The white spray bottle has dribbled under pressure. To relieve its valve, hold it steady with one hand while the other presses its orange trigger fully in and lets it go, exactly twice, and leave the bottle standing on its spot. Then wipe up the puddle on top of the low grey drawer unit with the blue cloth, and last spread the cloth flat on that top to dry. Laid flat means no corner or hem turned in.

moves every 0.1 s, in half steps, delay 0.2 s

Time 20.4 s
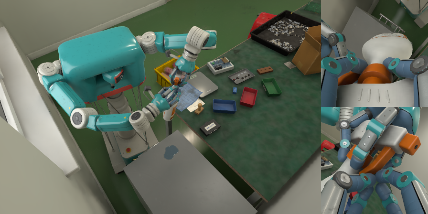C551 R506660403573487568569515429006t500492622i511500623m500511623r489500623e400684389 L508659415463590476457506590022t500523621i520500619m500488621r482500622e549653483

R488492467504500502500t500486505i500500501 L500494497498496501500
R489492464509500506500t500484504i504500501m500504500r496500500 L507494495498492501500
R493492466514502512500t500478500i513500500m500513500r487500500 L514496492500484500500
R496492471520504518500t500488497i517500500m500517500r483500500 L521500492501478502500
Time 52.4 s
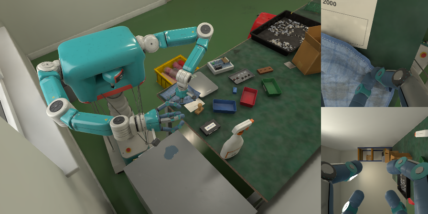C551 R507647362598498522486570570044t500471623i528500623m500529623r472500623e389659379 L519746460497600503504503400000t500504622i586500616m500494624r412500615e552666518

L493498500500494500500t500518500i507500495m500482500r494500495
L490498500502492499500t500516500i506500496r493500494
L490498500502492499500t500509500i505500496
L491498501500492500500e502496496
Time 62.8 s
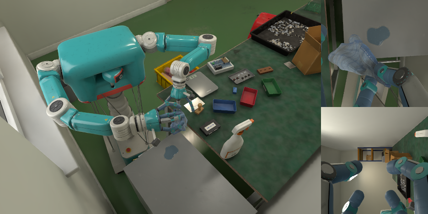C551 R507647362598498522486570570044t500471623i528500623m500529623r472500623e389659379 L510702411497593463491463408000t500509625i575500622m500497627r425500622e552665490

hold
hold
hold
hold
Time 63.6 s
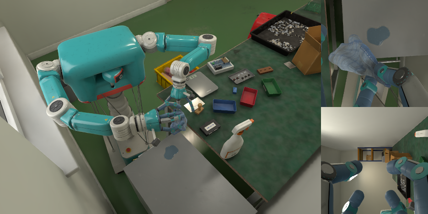C551 R507647362598498522486570570044t500471623i528500623m500529623r472500623e389659379 L510702411497593463491463408000t500509625i575500622m500497627r425500622e552665490

hold
hold
hold
hold
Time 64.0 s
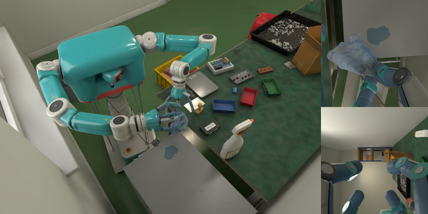C551 R507647362598498522486570570044t500471623i528500623m500529623r472500623e389659379 L510702411497593463491463408000t500509625i575500622m500497627r425500622e552665490

hold
hold
hold
hold
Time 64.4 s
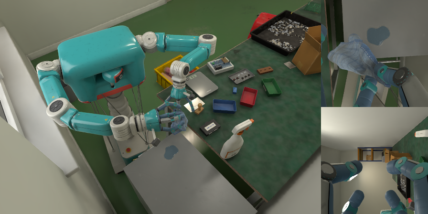C551 R507647362598498522486570570044t500471623i528500623m500529623r472500623e389659379 L510702411497593463491463408000t500509625i575500622m500497627r425500622e552665490

hold
L503506500
L504520499498502501500
L508538497
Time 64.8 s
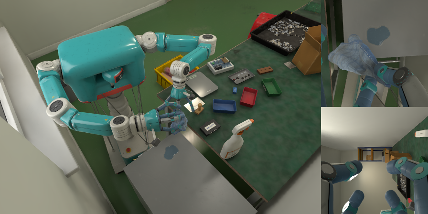C551 R507647362598498522486570570044t500471623i528500623m500529623r472500623e389659379 L511703411497593463491463408000t500509625i575500622m500497627r425500622e552666491

L509554496497502500500
L507566490496502501500
L504572485494502502500
L497572478491504501500
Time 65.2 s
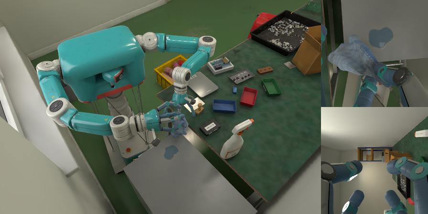C551 R507647362598498522486570570044t500471623i528500623m500529623r472500623e389659379 L513715409495592461490461409000t500509625i575500622m500497627r425500622e552672492

L486568470490504503500
L476564463490504503500e490546475
L471562459490504503500
L470558458488504504500
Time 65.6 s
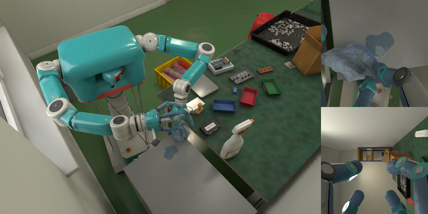C551 R507647362598499522486570570044t500471623i528500623m500529623r472500623e389659379 L509733401492589454488454412000t500509625i575500622m500497627r425500622e550682489

L468558459488502504500
L468560459488502504500
L469560456490504503500
L470556458487504502500
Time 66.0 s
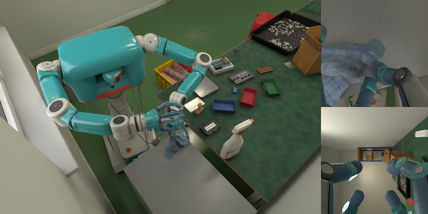C551 R507647362598498522486570570044t500471623i528500623m500529623r472500623e389659379 L503747391488584447487446417000t500509625i575500622m500497627r425500622e545694483

L470552458487504502500
L470546458488504504500
L470542458486506505500
L470538458485506506500
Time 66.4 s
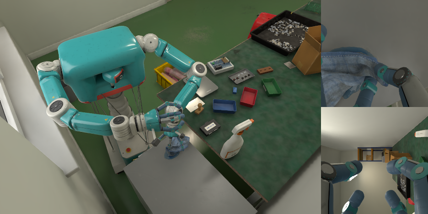C551 R507647362598499522486570570044t500471623i528500623m500529623r472500623e389659379 L497757382485580441486440422000t500509625i575500622m500497627r425500622e538705477

L471532459486504505500
L470526462488504504500
L472520461491502501500e472516471
L475510461494502502500
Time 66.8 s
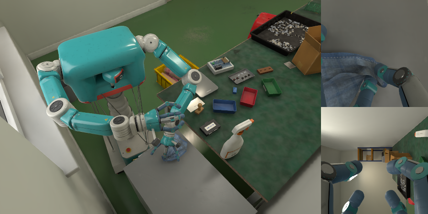C551 R507647362598499522486570570044t500471623i528500623m500529623r472500623e389659379 L490765372479573435485432429000t500509625i575500622m500497627r425500622e531712472

L476502463
L474498464
L473496465
L471496469
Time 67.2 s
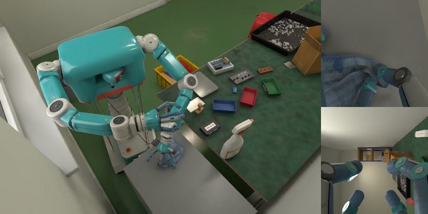C551 R507647362598498522486570570044t500471623i528500623m500529623r472500623e389659379 L484767362478571433485430431000t500509625i575500622m500497627r425500622e525714464

L469494473
L465488478
L466480483500498497500
L473466490502498496500
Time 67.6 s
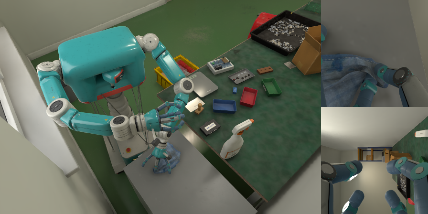C551 R507647362598498522486570570044t500471623i528500623m500529623r472500623e389659379 L477767357478571433485430430000t500509625i575500622m500497627r425500622e519714458

L481450494505498497500
L493434500508496497500
L502422503511494495500
L509414506511494492500
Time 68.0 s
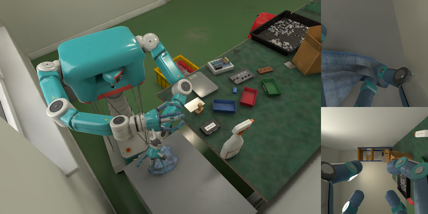C551 R507647362598498522486570570044t500471623i528500623m500529623r472500623e389659378 L473757356482574435485433427000t500509625i575500622m500497627r425500622e518710454

L513412508511496492500e522444479
L521416512511496495500
L527422517511496495500
L538426522509496496500
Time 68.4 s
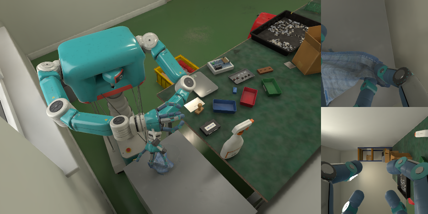C551 R507647362598498522486570570044t500471623i528500623m500529623r472500623e389659378 L477736358489581442485441421000t500509625i575500622m500497627r425500622e523699450

L546430526508496494500
L550432528508496494500
L553434529508498497500
L553436529508498497500
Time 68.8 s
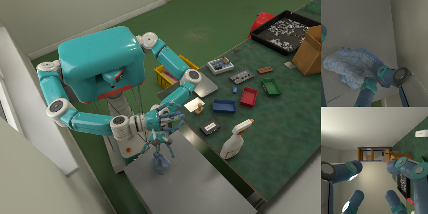C551 R507647362598498522486570570044t500471623i528500623m500529623r472500623e389659378 L488721364493585447486447417000t500509625i575500622m500497627r425500622e530689452

L553434529509496496500
L553434529509496496500
L551434530507498495500
L546442526507498495500
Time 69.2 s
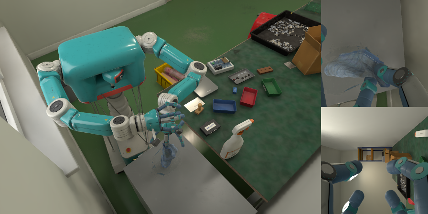C551 R507647362598498522486570570044t500471623i528500623m500529623r472500623e389659378 L498709370496587452486452414000t500509625i575500622m500497627r425500622e536680456

L538450522508498497500
L527464517506498498500
L518476512
L507488507
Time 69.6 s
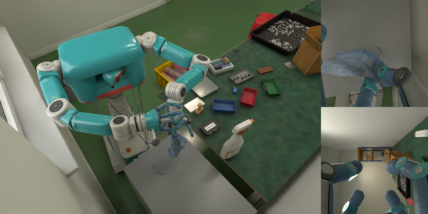C551 R507647362598498522486570570044t500471623i528500623m500529623r472500623e389659378 L507698375499590456487456411000t500509625i575500622m500497627r425500622e540673459

L501494502
hold
hold
hold
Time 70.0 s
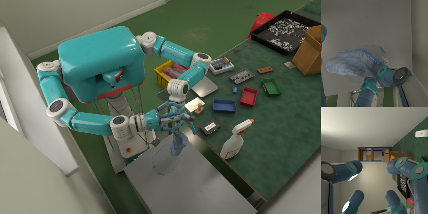C551 R507647362598498522486570570044t500471623i528500623m500529623r472500623e389659378 L508697375499590456487456411000t500509625i575500622m500497627r425500622e540672460

hold
hold
hold
hold
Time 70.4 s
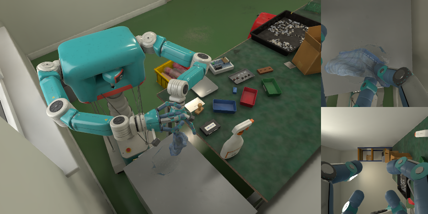C551 R507647362598498522486570570044t500471623i528500623m500529623r472500623e389659378 L508697375499590456487456411000t500509625i575500622m500497627r425500622e540672460

hold
hold
hold
hold
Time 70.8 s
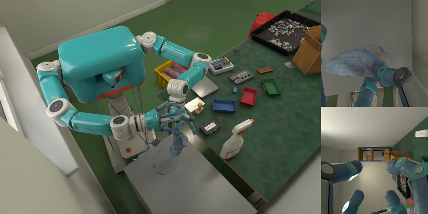C551 R507647362598498522486570570044t500471623i528500623m500529623r472500623e389659378 L508697375499590456487456411000t500509625i575500622m500497627r425500622e540672460

hold
hold
hold
hold
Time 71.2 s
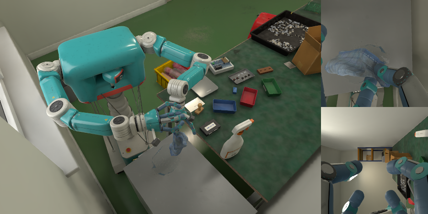C551 R507647362598498522486570570044t500471623i528500623m500529623r472500623e389659378 L508697375499590456487456411000t500509625i575500622m500497627r425500622e540672460

hold
Re496484501
Re496474501
Re498472501
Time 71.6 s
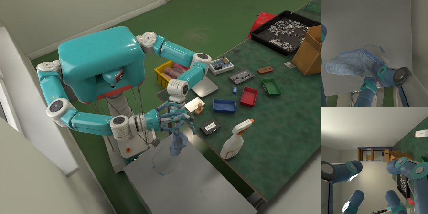C551 R507647362598498522486570570044t500471623i528500623m500529623r472500623e389658378 L508697375499590456487456411000t500509625i575500622m500497627r425500622e540672460

Re500474503 Le500502500
R498496501e499474506
R500500503e502474506
Re505474507
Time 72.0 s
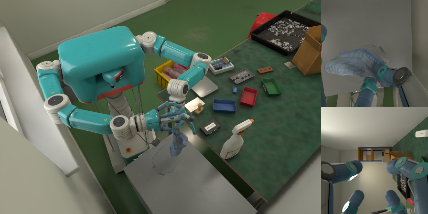C551 R507647362598498522486570570044t500471623i528500623m500529623r472500623e388652379 L508698375499590456487456411000t500509625i575500622m500497627r425500622e540673460

Re501474509
R498498501e504476509
R500498500501500502500e504476512
Re508474514
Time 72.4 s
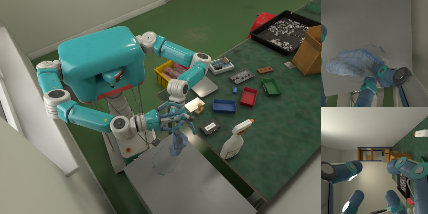C551 R507647362598498522486570570044t500471623i528500623m500529623r472500623e389646381 L508697375499590456487456411000t500509625i575500622m500497627r425500622e540672460

R498498504e512474513
Re512476513
R500498503e514478517
Re514478520
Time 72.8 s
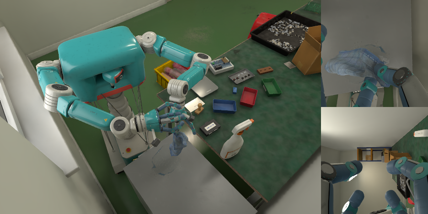C551 R507647362598498522485570570044t500471623i528500623m500529623r472500623e391640384 L508697375499590456487456411000t500509625i575500622m500497627r425500622e540672460

Re515478521
R498498501e519480523
Re514488517
hold
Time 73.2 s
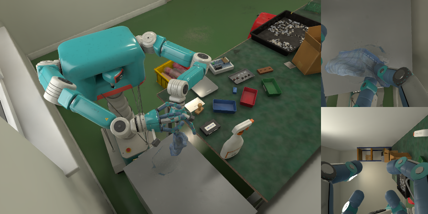C551 R507647362598498522486570570044t500471623i528500623m500529623r472500623e395635389 L508697375499590456487456411000t500509625i575500622m500497627r425500622e540672460

hold
hold
hold
L498504511
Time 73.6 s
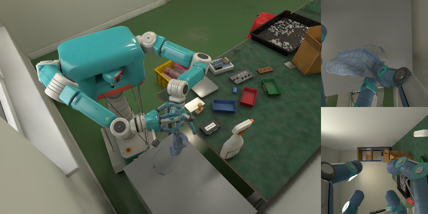C551 R507647362598498522486570570044t500471623i528500623m500529623r472500623e395635390 L508697375499590456487456411000t500509625i575500622m500497627r425500622e540672460

R498496501 L498512521
L496524535501502502500
L493536549502502503500
L494546563503502505500
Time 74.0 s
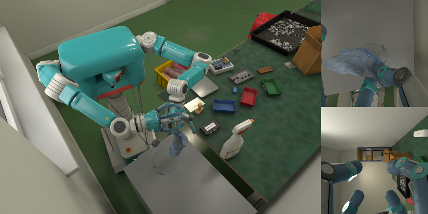C551 R507647362598498522486570570044t500471623i528500623m500529623r472500623e395635390 L507701379499590456486457411000t500509625i575500622m500497627r425500622e542674463

L491552570503504505500
L489554571502504503500
L487556568502504503500
L482556550501504504500
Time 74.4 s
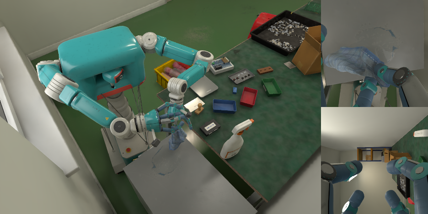C551 R507647362598498522486570570044t500471623i528500623m500529623r472500623e395635390 L506713394495591458485458410000t500509625i575500622m500497627r425500622e547680476

L475558530498504504500
L467562506493506505500
L460564489491506504500
L457564477491506504500
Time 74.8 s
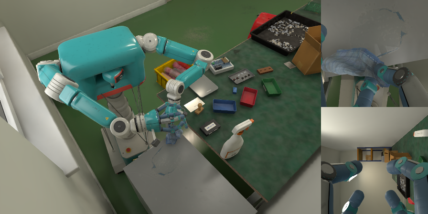C551 R507647362598498522486570570044t500471623i528500623m500529623r472500623e395635389 L501727400491590457483456412000t500509625i575500622m500497627r425500622e547688482

L455564471488506504500
L455566468488506504500
L455564468488506504500
L452562468488506504500
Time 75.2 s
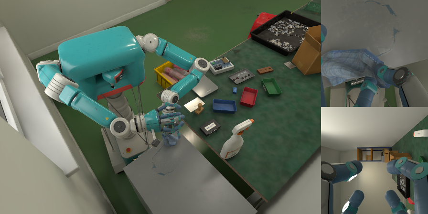C551 R507647362598498522486570570044t500471623i528500623m500529623r472500623e395635390 L491742394486586450481448416000t500509625i575500622m500497627r425500622e542700479

L452560468487506502500
L455554468485506503500e465542486
L455550468485506506500
L454542466485506506500
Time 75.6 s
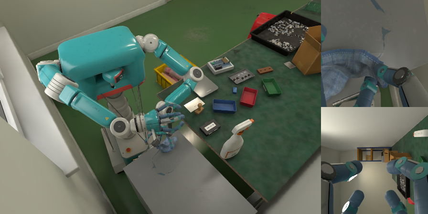C551 R507647362598498522486570570044t500471623i528500623m500529623r472500623e395635390 L481756386482580443478440423000t500509625i575500622m500497627r425500622e534711475

L454536466486506505500
L456530465488506504500
L459522463490504503500
L463512462494502502500
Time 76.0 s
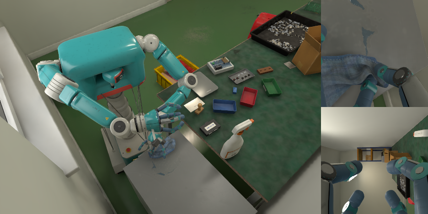C551 R507647362598498522486570570044t500471623i528500623m500529623r472500623e395635390 L471765378476573437477432430000t500509625i575500622m500497627r425500622e525719471

L468504459496500501500
L481500457497496500500
L495498455498492501500
L512496455500488500500
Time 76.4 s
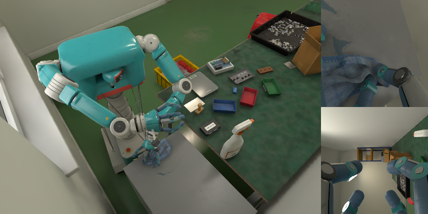C551 R507647362598498522486570570044t500471623i528500623m500529623r472500623e395635390 L464768369475571434478430433000t500509625i575500622m500497627r425500622e517721464

L525496455500486500500e485488472
L533498460500486500500
L539498465500484500500
L546498467499484498500
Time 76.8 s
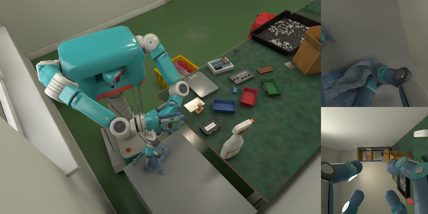C551 R507647362598498522486570570044t500471623i528500623m500529623r472500623e395635390 L470768358482571432486430430000t500509625i575500622m500497627r425500622e513719458

L548496471499484498500
L550498477500484500500
L550498481500484500500
L552496487500486500500
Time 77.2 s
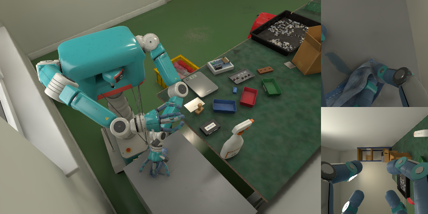C551 R507647362598498522486570570044t500471623i528500623m500529623r472500623e395635390 L480767352490571430494429429000t500509625i575500622m500497627r425500622e511718456

L554496496499488498500
L556496502499488498500
L556496507502490499500
L555490512502490499500
